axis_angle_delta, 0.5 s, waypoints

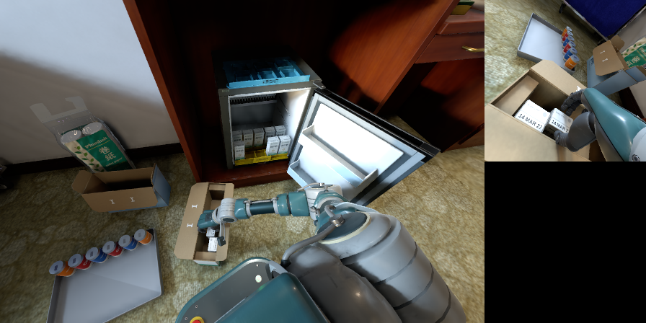R 392 -46 133, -3 -3 -100, 59 81 -4, 39, tips 15 19 124, 24 75 125, 6 71 124, -10 40 66, -21 39 59. Base. Head -32 52. Camera 114 -42 938, 52 -32 -79, -53 -85 0

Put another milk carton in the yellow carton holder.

position: 0.0 -0.1 -0.3; rotation: -0.76 0.65 0.05 2.4; gripper: 3.7; thumb: 0.0 0.0 0.1; index: 0.0 -0.7 0.0; middle: 0.0 0.3 0.1; ring: 0.0 0.0 0.0; little: 0.0 0.0 0.0
base: 0.0 0.0 0.0
head: 0.1 0.0
